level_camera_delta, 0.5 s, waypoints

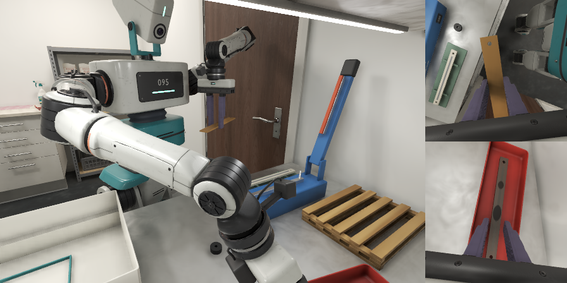R 127 370 230, 45 89 -4, 30 -19 -93, 32. L 11 191 788, 0 100 0, -88 0 47, 31. Base. Camera 398, 0 31 95, 100 1 0

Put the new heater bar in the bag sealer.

R505442537501498501504 L500500500500500500492 B500500500
